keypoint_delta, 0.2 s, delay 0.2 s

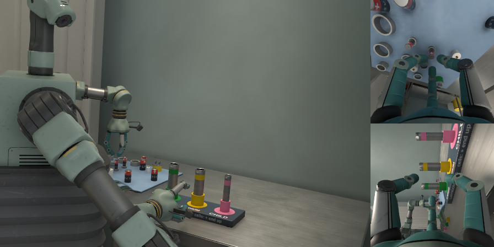R 16 424 1263, 45 0 89, -45 87 22, 61, tips 0 -39 146, 33 19 146, -33 19 146. L -255 432 1797, 0 100 -1, 48 -1 -87, 22, tips 0 20 147, 17 -9 147, -16 -9 147. Base. Camera 520, 1 16 99, 100 -8 0

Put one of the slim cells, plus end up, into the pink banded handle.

R500500500500500500500500500t500500500i500500500m500500500 L499508501503499497499499505t500500500i500500500m500500500 B500500500
